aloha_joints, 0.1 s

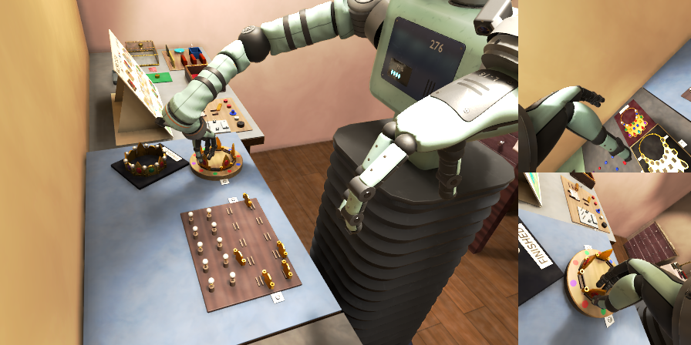R joints 57 42 -71 69 122 -130 -131, 443 -297 56, 6 5 -100, -81 -58 -7, 14, tips 12 26 105, 20 53 105, 5 53 105. L joints 85 104 -60 115 120 -85 60, 420 373 462, 0 0 -100, -100 0 0, 81, tips 13 10 103, 18 -89 104, 3 -90 105. Torso joints 387. Base. Camera 615 533 651, -31 -73 -61, -94 34 6
[1.491, 1.823, -1.054, 2.000, 2.086, -1.491, 1.046, 1.00, 0.013, 0.010, 0.103, 0.018, -0.089, 0.104, 0.003, -0.090, 0.105, 0.993, 0.741, -1.245, 1.201, 2.137, -2.266, -2.295, 0.17, 0.012, 0.026, 0.105, 0.020, 0.053, 0.105, 0.005, 0.053, 0.105, 0.387, 0.000, 0.000, 0.000]

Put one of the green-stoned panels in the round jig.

[1.491, 1.823, -1.054, 2.000, 2.086, -1.491, 1.046, 1.00, 0.013, 0.010, 0.103, 0.018, -0.089, 0.104, 0.003, -0.090, 0.105, 1.020, 0.765, -1.263, 1.236, 2.204, -2.281, -2.227, 0.28, 0.012, 0.022, 0.105, 0.020, 0.057, 0.105, 0.005, 0.057, 0.105, 0.387, 0.000, 0.000, 0.000]
